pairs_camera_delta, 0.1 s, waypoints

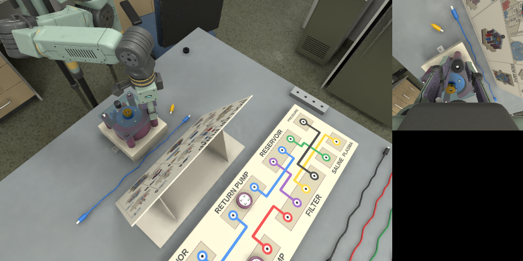R -139 -66 761, -2 47 88, 33 84 -44, 34. Base. Camera 783, 3 -47 -88

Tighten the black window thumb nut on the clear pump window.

position x=+0 y=+1 z=+1 rotation rx=+1.0 ry=-18.6 rz=-34.5 | base forward=+0 left=+0 turn_left=+0.0
